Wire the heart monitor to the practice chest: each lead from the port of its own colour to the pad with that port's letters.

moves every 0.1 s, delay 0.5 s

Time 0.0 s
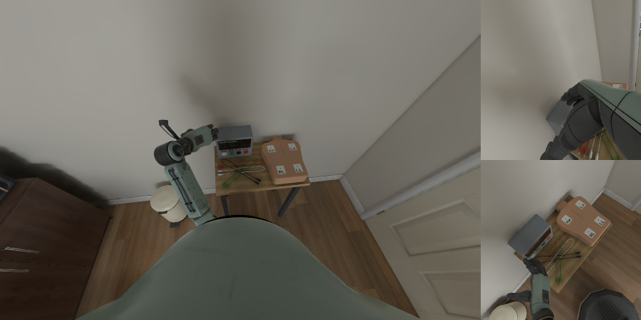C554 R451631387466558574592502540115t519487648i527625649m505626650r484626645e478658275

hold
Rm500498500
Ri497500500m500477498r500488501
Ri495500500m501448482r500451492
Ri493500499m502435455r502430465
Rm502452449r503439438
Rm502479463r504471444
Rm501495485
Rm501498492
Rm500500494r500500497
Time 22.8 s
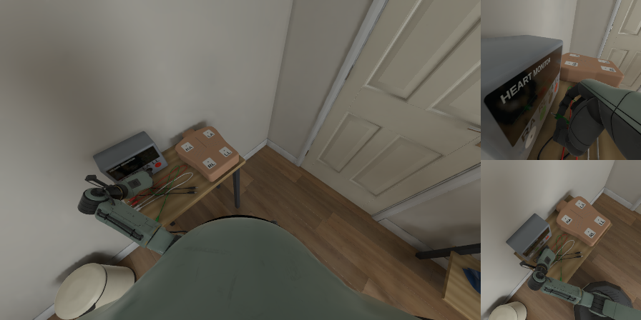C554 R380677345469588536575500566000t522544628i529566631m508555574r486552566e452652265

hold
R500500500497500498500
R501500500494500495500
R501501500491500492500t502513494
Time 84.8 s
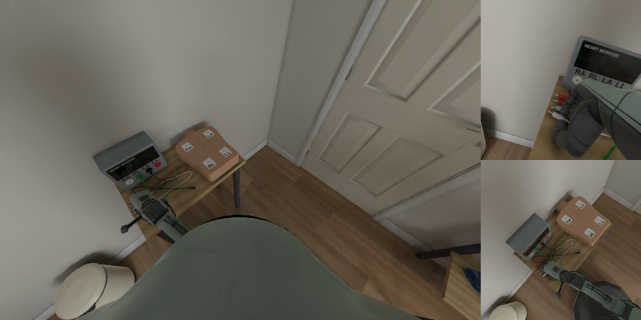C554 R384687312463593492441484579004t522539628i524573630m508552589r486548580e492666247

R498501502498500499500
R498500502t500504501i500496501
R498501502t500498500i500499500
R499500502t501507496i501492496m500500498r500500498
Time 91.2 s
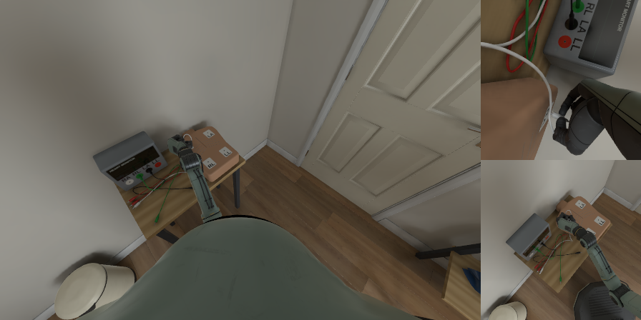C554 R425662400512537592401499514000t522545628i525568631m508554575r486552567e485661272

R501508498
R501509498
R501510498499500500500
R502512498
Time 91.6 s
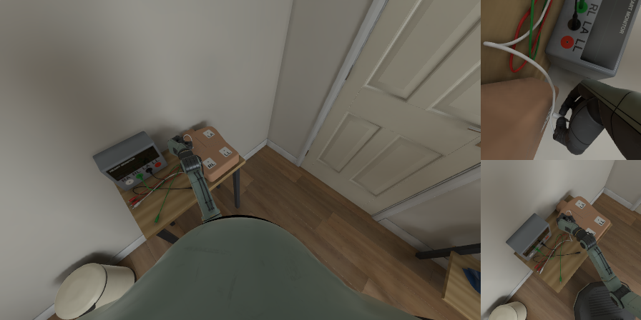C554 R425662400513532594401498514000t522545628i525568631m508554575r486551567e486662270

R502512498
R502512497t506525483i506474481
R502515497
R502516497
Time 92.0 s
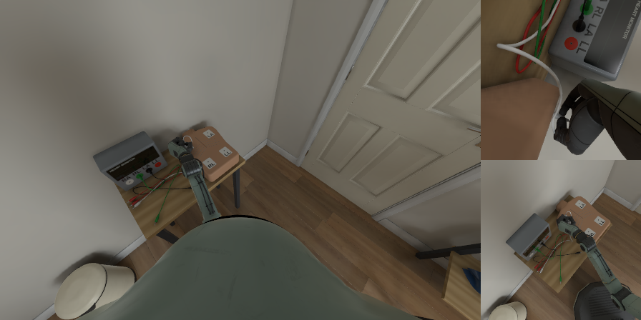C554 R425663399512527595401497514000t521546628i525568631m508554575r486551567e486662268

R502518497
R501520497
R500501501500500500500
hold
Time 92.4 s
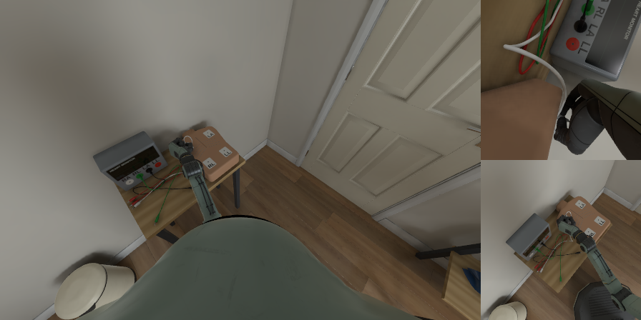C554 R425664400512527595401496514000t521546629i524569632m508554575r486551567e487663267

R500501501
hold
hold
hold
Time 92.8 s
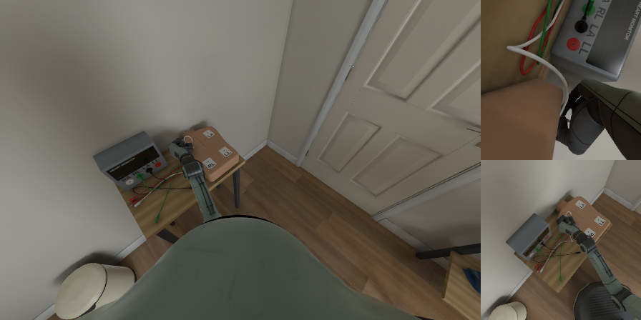C554 R425665400512527596401496514000t519546628i524569632m508554575r486551567e487663267

R500501500t506524484i506475482m500500501
R500501499t504515491i503484489m500499505r500499504
Rt503501498i501498497m500501508r500497509
R500501498t502494500i499505499m500499512r500499509
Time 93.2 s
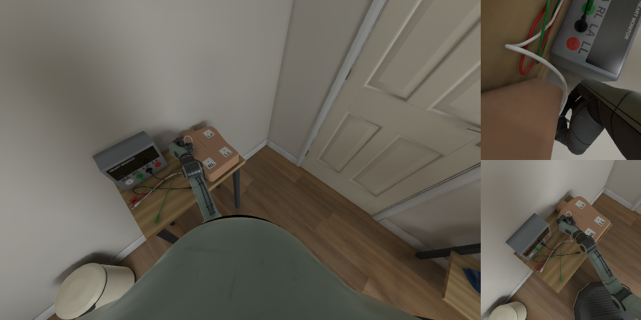C554 R425664400512527596401496514000t520546628i524568632m508554575r486551567e487663267

Rt501493500r500499507
R500500498t501493501i498505500r500499505
R499498498t500497501i499502500m500500502r500499503
R499498496
R499497492t500501500i500499500
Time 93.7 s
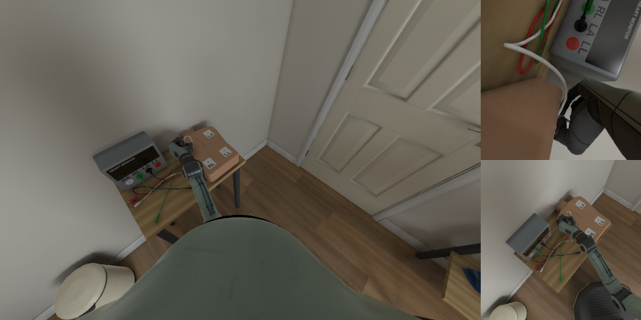C554 R425664399512527596401496514000t521545628i526569631m508554582r486549574e487663267

R499496488499500500500
R498494488493500501500
R498493487487500501500
R496490481482499502500
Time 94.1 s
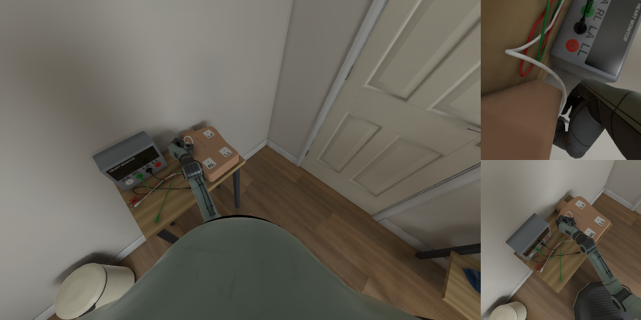C554 R425664398512527596401496514006t522538629i524574631m508553589r486548580e487663266

R494488474479499502500
R493486465478499502500
R492487457477500502500
R490488452476500502500
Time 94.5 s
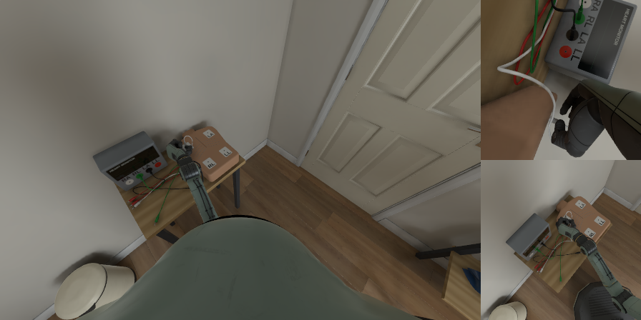C554 R424662393512534593401496514004t522539629i524573631m508553589r486548580e487663264

R489491448476499503500
R489496446477499503500
R488501446477500502500
R488505446477500502500
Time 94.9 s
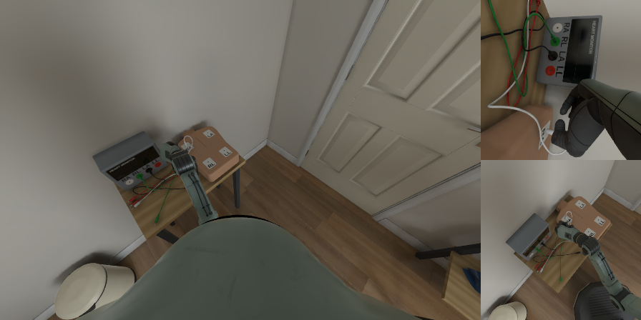C554 R422658379509561579401497514004t522539629i524573631m508553589r486548580e485662267

R488510447477499502500
R489515448477499502500
R489519450476499502500
R489523452475499503500
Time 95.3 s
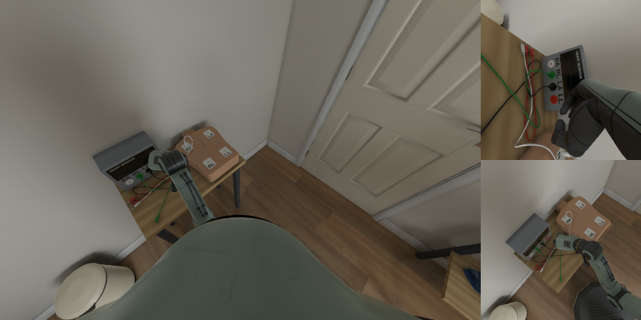C554 R417657354505584554401498514004t522539629i524573631m508553589r486548580e482661269

R491528457474499503500
R492528465475499503500
R494524476477499502500
R497518486481500502500
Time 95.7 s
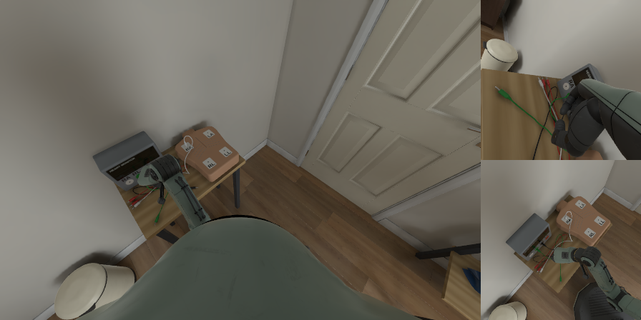C554 R411662329502597523401499513004t522539629i524573631m508553589r486548580e480662267

R498513494486500502500
R499509498491500502500
R500505500495500501500
R500503500497500500500
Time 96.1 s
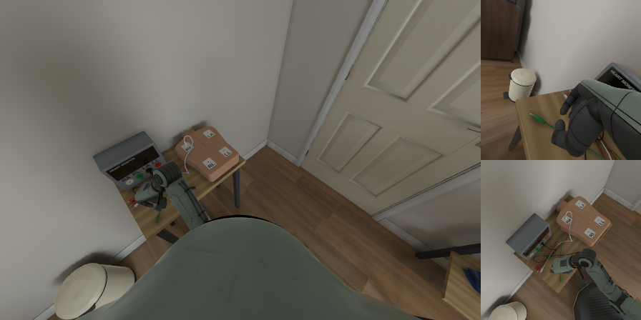C554 R407674310499599486401500512004t522539629i524573631m508553589r486548580e483663263

hold
hold
hold
R500508494500499501500
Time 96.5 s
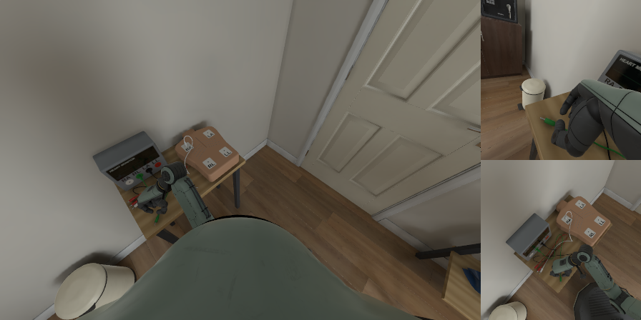C554 R407679307497595468401500512004t522539629i524573631m508553589r486548580e484663263

R499515488500498501500
R499517491500498499500
R501515497500499498500
R502512500500500498500
R502509500500500498500t500501500i500498500
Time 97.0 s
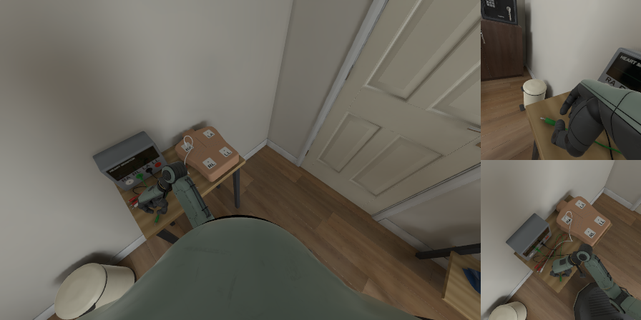C554 R407679307497594466401501511004t522539629i524573631m508553589r486548580e484663264

R500505500t500504500i501495500
R497502500
R497501500t500504500i501495500
R497501501t500499500i499500500
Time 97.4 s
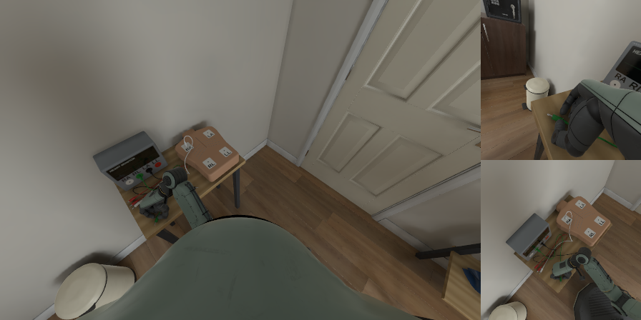C554 R407686304498594466400501509004t522539629i524573631m508553589r486548580e486664261

Rt500508495i501492495m500500498r500500498
R499500500t502518489i503484489m500499496r500500496
R499496500t503524485i505478485
R500490500t503521488i504480488m500500496r500500496
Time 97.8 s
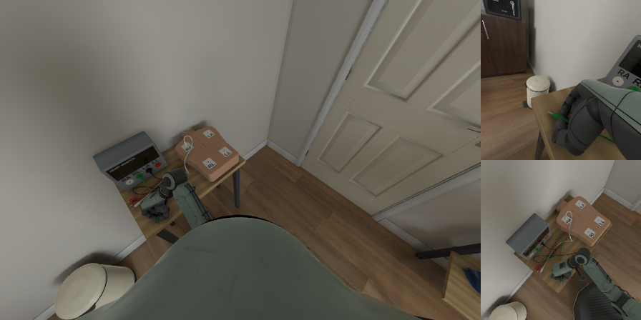C554 R406688304500594466400503509000t523542629i525569631m508553589r486548580e485664261

R500483500t502518490i502483490m500500496r500500497
R500479500t502514493i502487493m500500496r500500497
R500486500t501510495i501490495m500500496r500501497
R500495500m500500496r500501497
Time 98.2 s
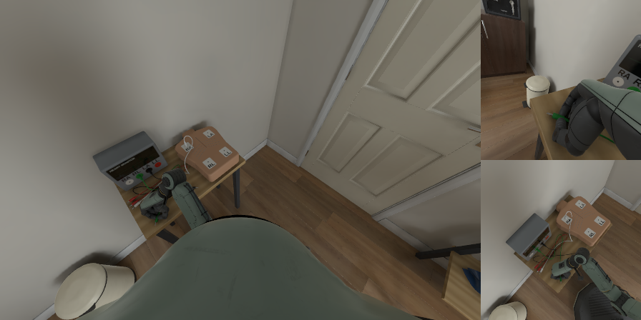C554 R406689304500594466400503509000t522543627i525567629m508553588r486548578e485664261

Rm500500496r500501497
hold
Rm500501497r500501497
hold
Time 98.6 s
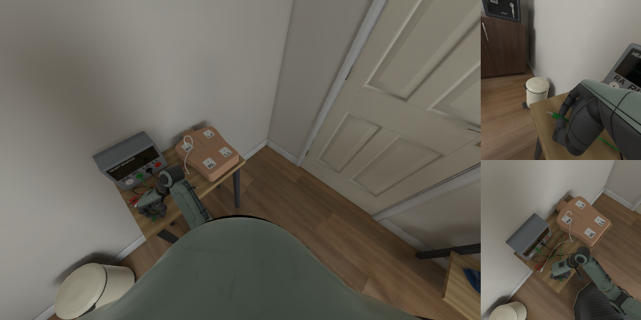C554 R406682304500594466400503509000t522544628i525567630m508552582r486548574e484663263

hold
R501496500503500500500m500501499r500502499
R503491502509500499500
R510482510517501498500
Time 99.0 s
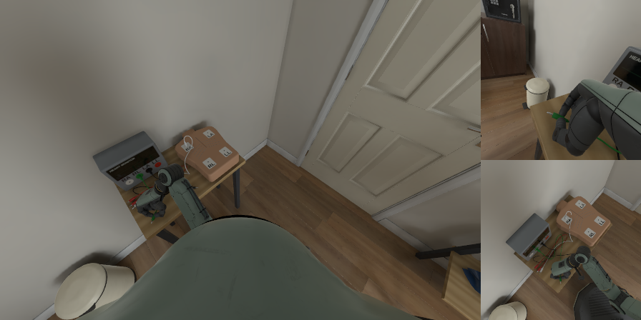C554 R406681304500594466400503509000t522544628i525567630m508552578r486550570e483663263

R519473521524501497500t502512494i503489493
R527469531526500497500t502515493i503486492
R533470538525500497500t502517491i503484490
R536473543523500497500t503520489i502482488
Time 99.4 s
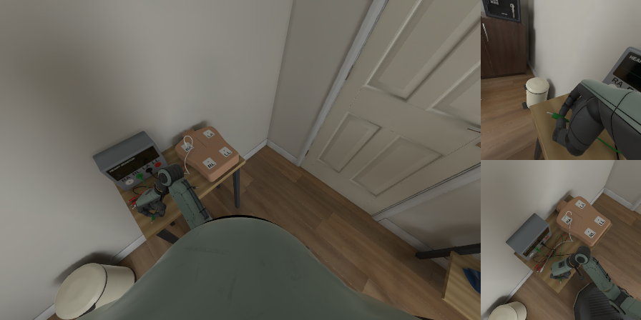C554 R406680304500595467400503509000t522544628i525567630m508553576r486551568e484663263

R537476545522500497500t504522487i504480486
R537480546521500497500t504524485i504478484
R538483547521500497500
R539487548522500497500
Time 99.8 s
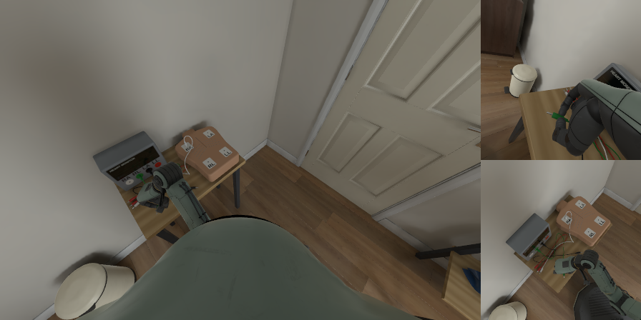C554 R414670314503600499401503511000t523544628i526567630m508554575r486552567e484663262

R540491549522500497500
R539496548524501497500
R539502547527501497500
R533507539526500497500
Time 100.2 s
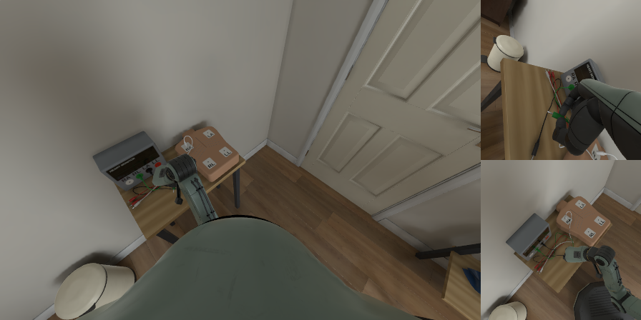C554 R430659335506594533401502512000t523545628i525567630m508554575r486552567e487663265

R524510528524500498500
R515512517520501498500
R508511508515501498500
R503509503510500499500
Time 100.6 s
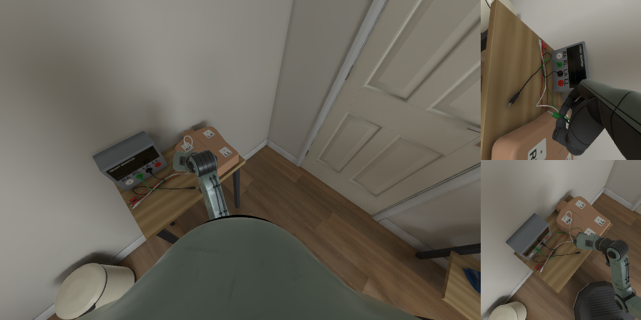C554 R447654357510578562401502513000t523545628i525567630m508554575r486552567e492664263

R501506501506500499500t503521487i504479486
R501503500503500500500t503519489i504481488
R500502500502500500500t503515492i503485491m500501499r500500498
Rt502511494i502489493m500501498
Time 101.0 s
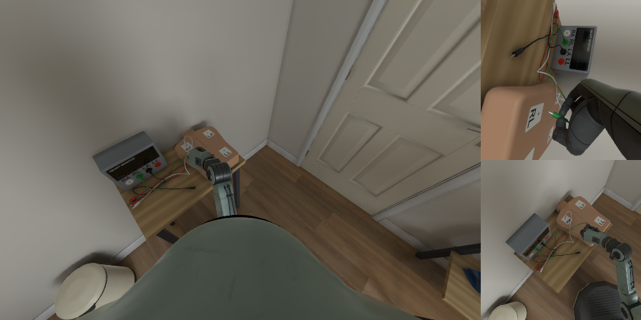C554 R458656371512553584401500514000t523545628i525567630m508554575r486552567e498666250

Rt501510495i502490494m500500499r500500499
Rt501510495m500499501r500500501
hold
hold
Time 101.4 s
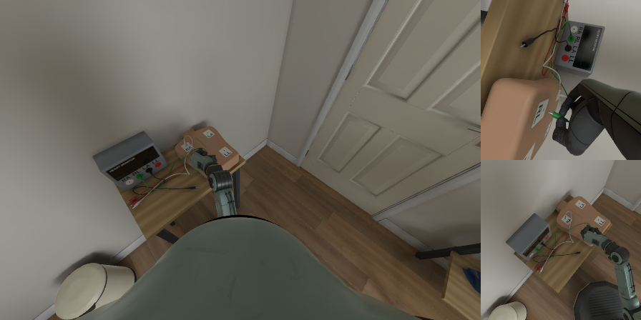C554 R459658372513543589401500514000t523544628i525567630m508554575r486552567e499667244

hold
hold
R499503501
R498505502
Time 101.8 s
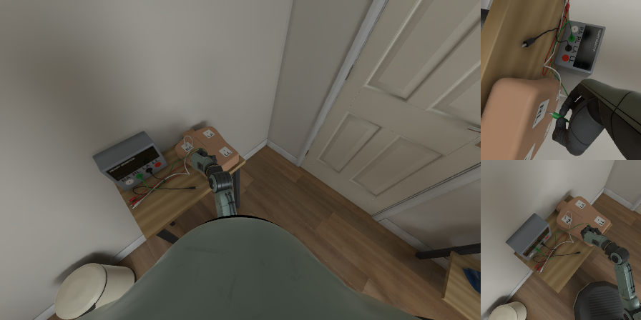C554 R459659373513542590401500514000t523544628i525567630m508554574r486552566e499667244

R499506502
R500505501
R500505498503500500500
R500505497505500500500
R500504497504500500500t502511495i503488493
Rt502514493i503486491
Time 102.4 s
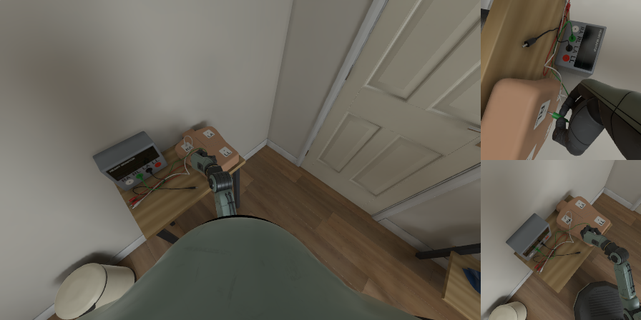C554 R459660373513543590401500514000t523544628i525567630m508554575r486552567e499667244

Rt503516491i503483489
Rt503519490i502481487
Rt504521487i503479485
R500502499502500500500t505523486i505477484
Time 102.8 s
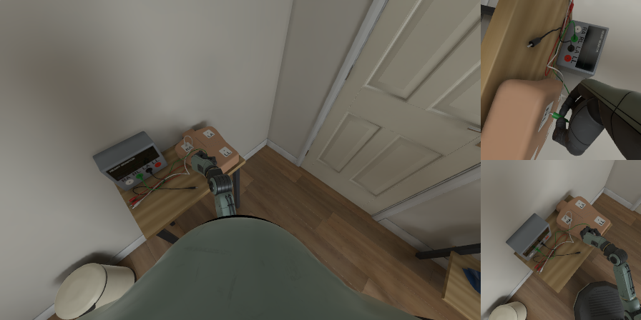C554 R459662373513539591401500514000t523544628i525567630m508554575r486552567e500667241

R500504498506500501500
R500507496508500501500
R501508497505500500500
R501508498502500500500
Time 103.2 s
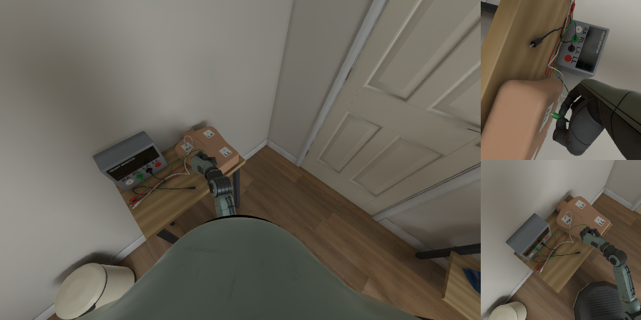C554 R459662372513538592401499514000t522544628i525567630m508554575r486552567e500667240

R500509498
R501510498
R501511498
R501512497
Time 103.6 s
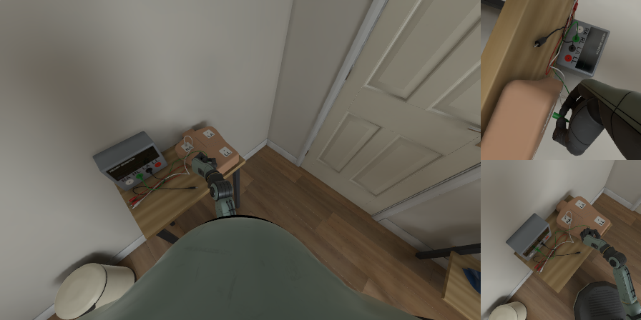C554 R459662372513531594401497514000t522544628i525567630m508554575r486552567e501666235

R501513497
R501515497t504523485
R500500501500500500500
hold
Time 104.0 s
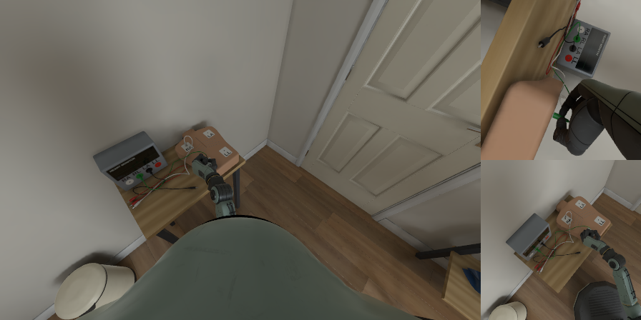C554 R459663372513528595401496514000t522545628i525567631m508554575r486552567e502666234

hold
hold
hold
hold
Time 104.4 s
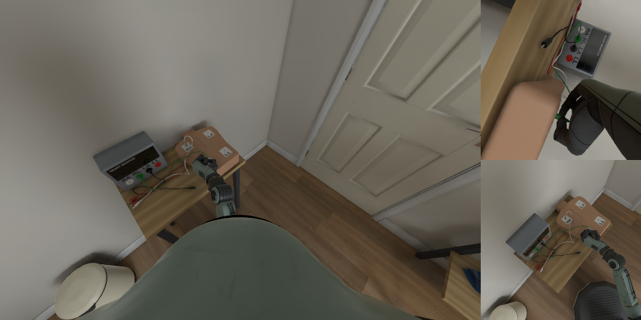C554 R459665372513528595401496514000t520545628i524568631m508554575r486552567e502666234

Rt505522486i505478484
Rt504519488i504480486
Rt504516490i504483489
Rt502512493i502488492m500501499r500500499
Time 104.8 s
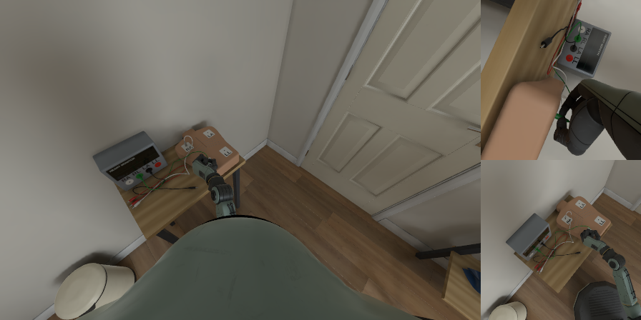C554 R459664372513528595401496514000t521545628i524568631m508554575r486552567e502666233

R500501499t501505497i501494497
R500500499t500501500i501500500m500499500r500500501
R500500499t500499500i500501500m500499501r500500501
R500500499
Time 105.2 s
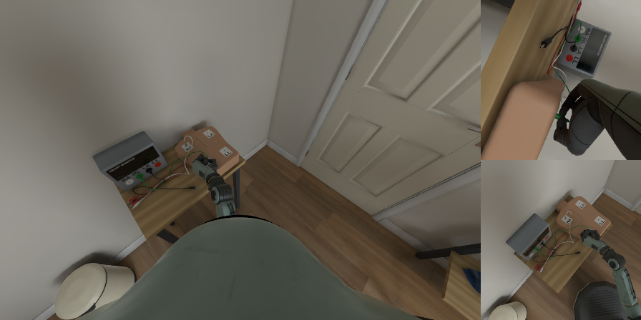C554 R459664372513528595401496514000t521545628i525567631m508554575r486552567e502666233

R500500499t500499500i499501500
R500500498t500498500i500502500
R500499497t500495500i500504500
R499498496t500497500m500500501r500499501
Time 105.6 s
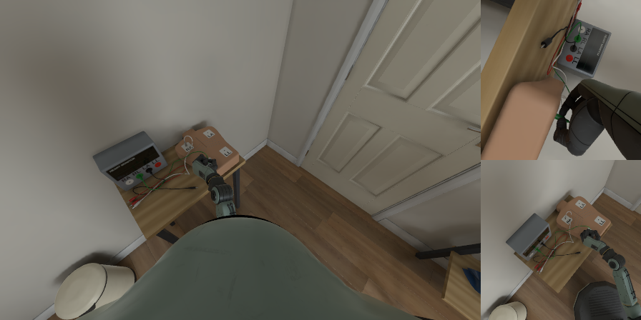C554 R459664371513528595401496514000t521544628i525568631m508555574r486552566e502666233

R499498492t501498500i500502499m500499507r500498505
R498497489r500497508
R496494489495500502500m500500507r500497508
R494492491488501505500m500500507r500499506
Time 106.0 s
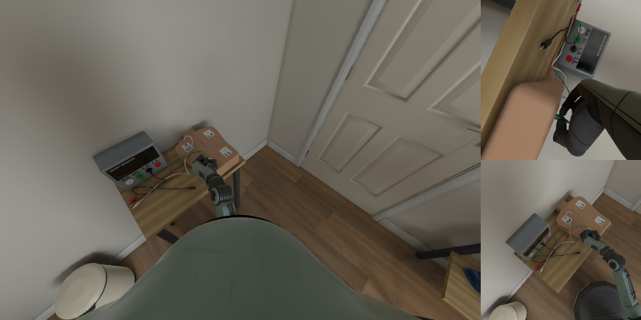C554 R459664371513528595401496514000t521543628i524570631m508554575r486552567e502666232

R488490490483501508500m500500507r500499505
R479487486479502509500r500500503
R469486481476502510500r500500502
R460486477475502511500
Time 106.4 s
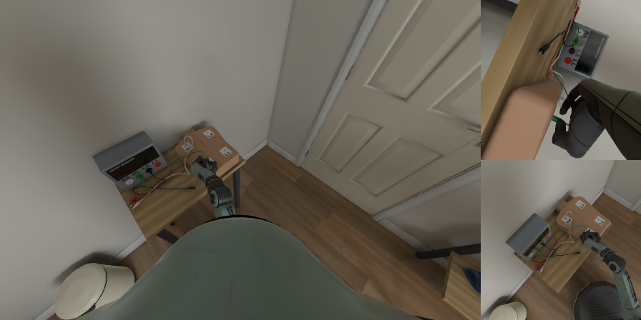C554 R459663367513528595401496514004t521539628i524573631m508553581r486550572e503666230

R453489475475502511500
R448492475476501511500
R445496475476501511500
R445502475477501510500
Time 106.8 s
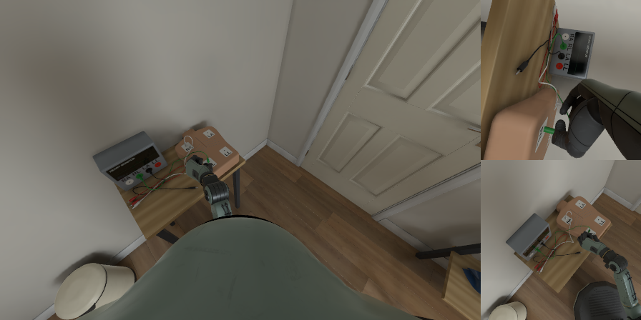C554 R453660362510551585402490518004t522539628i524573630m508553589r486548579e501666236

R446507475477501510500
R446512476477501511500
R447517477477501511500
R448522479477501511500
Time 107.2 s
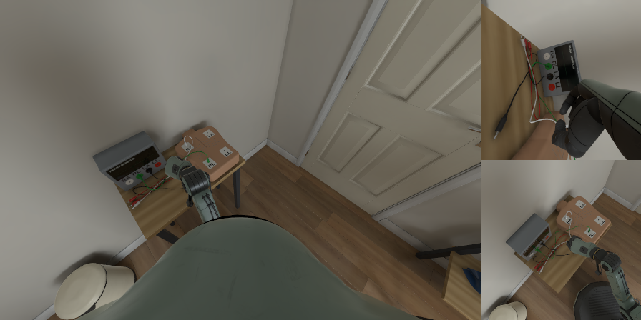C554 R432656350502579561405482527004t522539628i524573630m508553589r486549579e494666251

R453525481476501512500
R458528483475501513500
R468527488477502512500
R478523493480502510500
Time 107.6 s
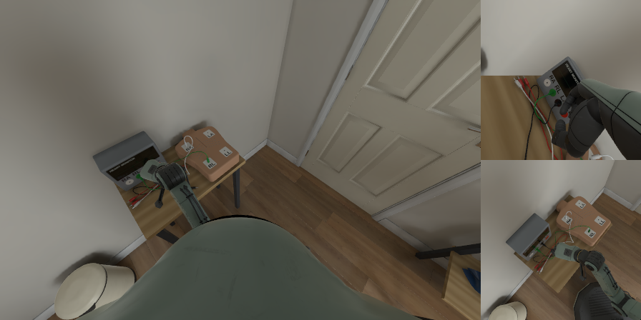C554 R408660338490595530409479536004t522539628i524573630m508553589r486549579e485664261

R488517497484501508500
R494513499489501506500
R498508500493501505500
R500505500495501503500
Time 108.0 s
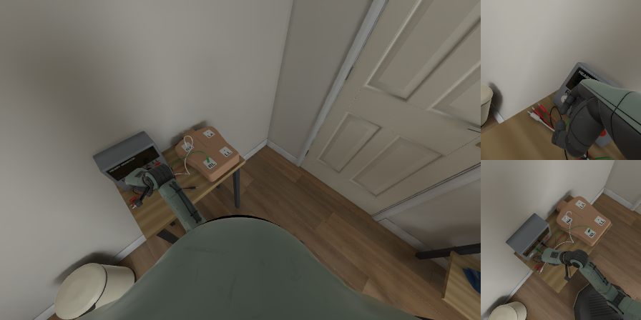C554 R386670327474597495414480546004t522539628i524573630m508553589r486549580e480662264

R500503501497500502500
R500501501499500501500
R500500500
hold
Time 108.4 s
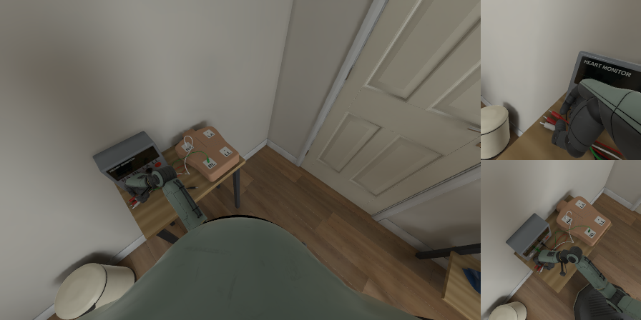C554 R379678324464589472417483553004t522539628i524573630m508553589r486549580e480662266

hold
R500502499
R497508495500499500500
R494514491500498500500
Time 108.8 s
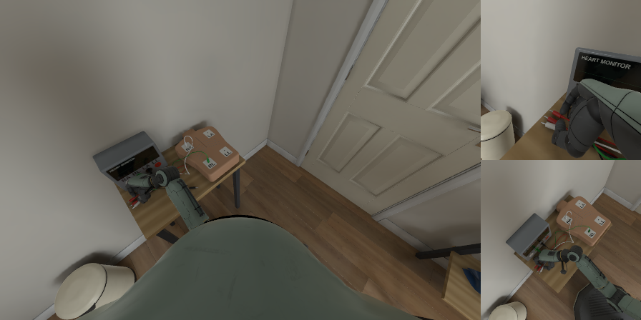C554 R379679324461586468418483554004t522539628i524573630m508553589r486549580e480662266

R496516493
R500513497
R504508498
R506505497
R508504495499500499500
